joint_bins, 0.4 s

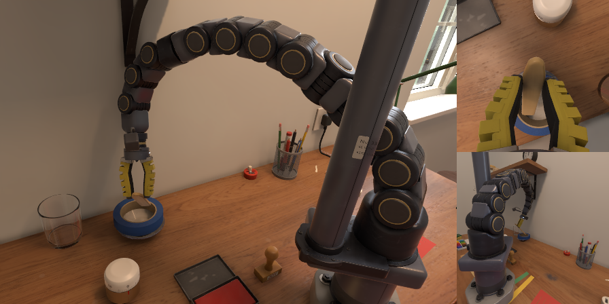R joints -66 20 -6 14 26 27 52, 55 458 146, -40 -19 -89, -28 96 -8, 17. Camera -453 214 556, 87 11 -49, 18 -98 10

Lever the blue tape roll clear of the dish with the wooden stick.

131 127 129 134 128 122 117 42
